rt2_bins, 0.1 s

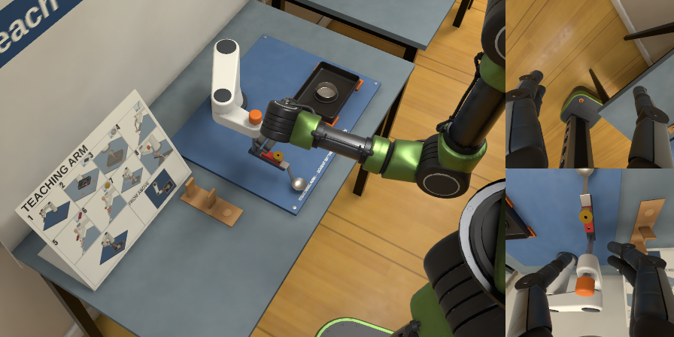R 486 -335 985, 30 -20 -93, 26 96 -12, 51, tips 0 -35 146, 12 33 147, -12 34 147. L 551 403 958, 14 -3 -99, 51 -85 10, 126, tips 0 75 145, 12 -74 147, -12 -74 147. Base. Camera 248 507 2092, 18 -54 -82, -94 -33 1

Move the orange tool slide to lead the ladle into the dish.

0 131 129 136 125 116 111 151 128 128 128 128 128 128 128 128 128 128 128 128 128 128 128 0 128 128 128 128 128 128 128 128 128 128 128 128
